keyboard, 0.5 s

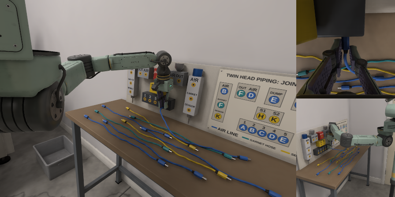R 106 251 721, 14 98 16, 76 0 -65, 13. Base. Camera 353, 2 29 96, 100 -8 0

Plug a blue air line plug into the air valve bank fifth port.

> z10
